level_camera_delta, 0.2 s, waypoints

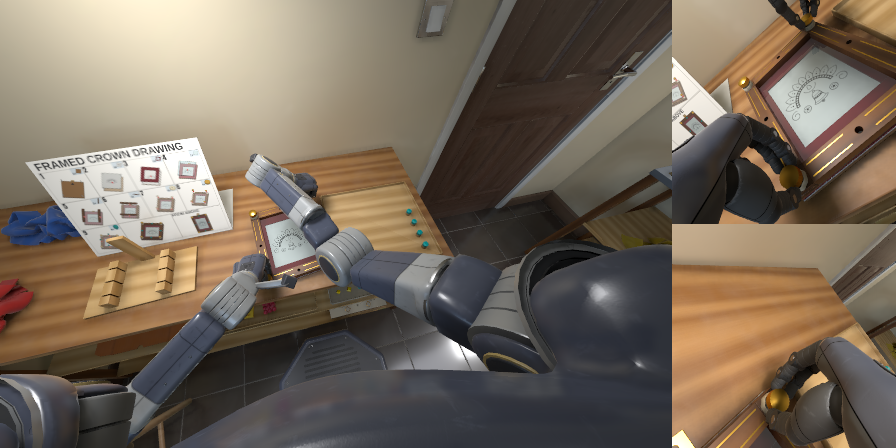R -111 611 501, -1 100 0, 73 0 69, 17, tips 15 31 125, 24 63 125, 6 63 125, -10 42 56, -22 42 51. L -196 612 211, 0 100 0, 23 0 -97, 20, tips 14 -29 124, 24 -64 125, 6 -64 124, -10 -42 59, -21 -41 53. Base. Head -13 57. Camera 1467, 0 84 54, 100 0 0

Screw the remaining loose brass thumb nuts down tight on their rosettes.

R501499501500494500485t501509497i499495499m500496498r500500500l501500500 L499502500500507500485t501496499i499503499m500500500r500500500l500500500 B500500500 E500500
